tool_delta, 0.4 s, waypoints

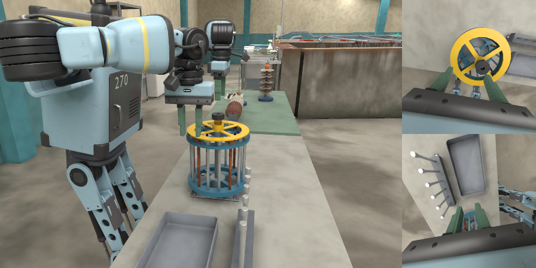R -29 231 662, 0 100 0, -98 0 19, 28. L 66 211 1001, -1 100 1, -26 1 -97, 72. Base. Camera 571, 0 34 94, 100 1 0

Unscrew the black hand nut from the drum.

R500500499500500501500 L505535513500500567497 B500500500
